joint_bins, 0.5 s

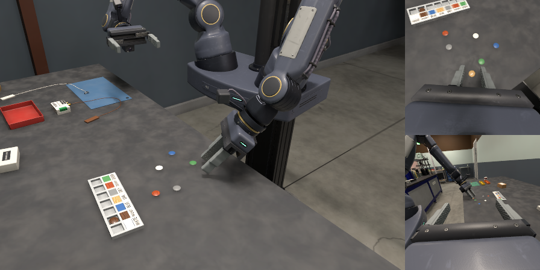R joints 28 27 1 120 69 75 28, 412 -141 186, 28 96 -7, 96 -28 0, 110. L joints 16 35 -8 108 59 27 58, 517 248 24, 46 -45 -77, -70 -72 0, 36. Torso joints 515. Camera 972 663 461, -62 -59 -51, -70 72 2

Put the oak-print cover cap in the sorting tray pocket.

128 128 128 128 128 128 128 255 132 132 131 127 132 126 122 84 128
